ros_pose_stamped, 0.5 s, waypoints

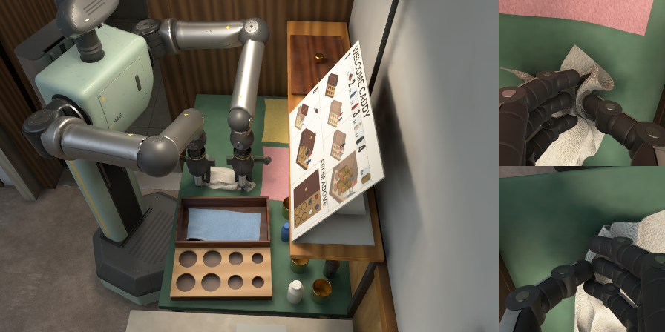R 345 34 835, -1 1 -100, -40 92 2, 0, tips 0 1 141, 23 15 145, 0 18 147, -23 7 145. L 478 103 833, 0 1 -100, 41 -91 -1, 9, tips 0 10 143, 23 -11 146, 0 -17 146, -23 -10 146. Base. Camera 908 -696 2065, -28 55 -78, 89 45 0
right_pose: {position: {x: 0.3448, y: 0.0341, z: 0.8353}, orientation: {x: 0.202, y: -0.979, z: -0.008, w: 0.003}}
right_gripper: {position: 0.0000}
right_thumb: {thumb_x: 0.0000, thumb_y: 0.0008, thumb_z: 0.1410}
right_index: {index_x: 0.0230, index_y: 0.0150, index_z: 0.1452}
right_middle: {middle_x: 0.0000, middle_y: 0.0179, middle_z: 0.1468}
right_ring: {ring_x: -0.0230, ring_y: 0.0074, ring_z: 0.1451}
left_pose: {position: {x: 0.4780, y: 0.1027, z: 0.8331}, orientation: {x: -0.978, y: -0.208, z: 0.001, w: 0.003}}
left_gripper: {position: 0.0093}
left_thumb: {thumb_x: 0.0000, thumb_y: 0.0098, thumb_z: 0.1427}
left_index: {index_x: 0.0230, index_y: -0.0113, index_z: 0.1458}
left_middle: {middle_x: 0.0000, middle_y: -0.0171, middle_z: 0.1461}
left_ring: {ring_x: -0.0230, ring_y: -0.0100, ring_z: 0.1458}
base: {forward: 0.0000, left: 0.0000, turn_left: 0.000}

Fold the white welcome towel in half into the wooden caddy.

right_pose: {position: {x: 0.3448, y: 0.0341, z: 0.8393}, orientation: {x: 0.202, y: -0.979, z: -0.008, w: 0.003}}
right_gripper: {position: 0.0554}
right_thumb: {thumb_x: 0.0000, thumb_y: -0.0380, thumb_z: 0.1452}
right_index: {index_x: 0.0230, index_y: 0.0355, index_z: 0.1460}
right_middle: {middle_x: 0.0000, middle_y: 0.0354, middle_z: 0.1464}
right_ring: {ring_x: -0.0230, ring_y: 0.0361, ring_z: 0.1467}
left_pose: {position: {x: 0.4780, y: 0.1027, z: 0.8371}, orientation: {x: -0.978, y: -0.209, z: 0.000, w: 0.003}}
left_gripper: {position: 0.0557}
left_thumb: {thumb_x: 0.0000, thumb_y: 0.0370, thumb_z: 0.1449}
left_index: {index_x: 0.0230, index_y: -0.0355, index_z: 0.1465}
left_middle: {middle_x: 0.0000, middle_y: -0.0356, middle_z: 0.1466}
left_ring: {ring_x: -0.0230, ring_y: -0.0358, ring_z: 0.1463}
base: {forward: 0.0006, left: 0.0005, turn_left: 0.000}
